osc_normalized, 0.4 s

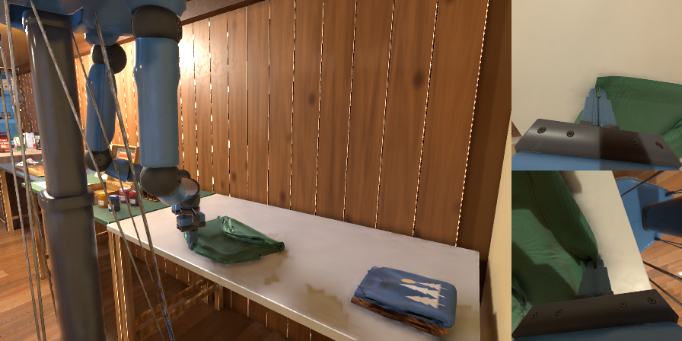R 256 -14 14, 3 0 -100, -100 9 -3, 4. L 322 174 14, 2 0 -100, 100 -9 2, 5. Base. Camera -226 -932 482, 64 74 -17, 76 -65 0

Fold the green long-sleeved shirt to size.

[0.008, 0.001, 0.011, -0.010, 0.027, 0.000, 0.92, -0.002, -0.001, 0.012, 0.005, 0.030, -0.001, 0.94, 0.000, 0.000, 0.000]
